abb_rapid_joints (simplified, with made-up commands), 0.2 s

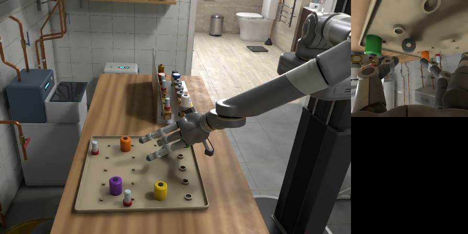R joints -72 78 -53 113 10 14 1, 603 25 76, 45 -62 -64, 84 54 8, 56, tips 0 -41 176, 30 125 157, 0 38 178, -30 123 158. Torso joints 892. Base. Camera 891 944 677, -28 -84 -47, -96 28 6
MoveAbsJ [-71.6,77.5,-53.3,113.1,10.0,14.1,1.1], v10, fine, tool0;
g_MoveTo 55.6;
Set_thumb [0.0,-40.6,176.1];
Set_index [30.3,125.1,156.5];
Set_middle [0.0,38.3,178.3];
Set_ring [-30.3,123.4,158.2];
Set_torso [892.4];
Set_base [0.0,0.0,0.0];

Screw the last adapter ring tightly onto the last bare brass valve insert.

MoveAbsJ [-71.2,79.4,-52.4,111.8,10.5,13.9,1.9], v80, fine, tool0;
g_MoveTo 55.5;
Set_thumb [0.0,-40.2,175.8];
Set_index [30.3,125.3,156.9];
Set_middle [0.0,38.6,178.3];
Set_ring [-30.3,125.5,156.7];
